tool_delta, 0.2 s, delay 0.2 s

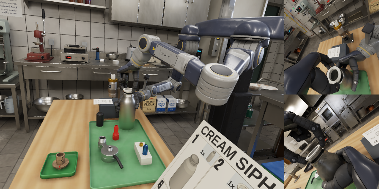R -41 310 775, 2 17 -98, -100 0 -2, 72, tips 15 6 124, 21 99 126, 4 87 125, -12 91 122, -28 93 108. L -42 227 787, 0 100 0, 72 0 -69, 46, tips 15 -16 124, 24 -76 125, 6 -76 125, -10 -42 59, -21 -41 53. Base. Camera 1266, 3 30 95, 100 -9 0

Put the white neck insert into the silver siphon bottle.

R500499500500500500485t501530497i499483502m500496499r500500500l500500500 L500502511500500500484t500494500i500502500m500502500r500499498l500500499 B500500500
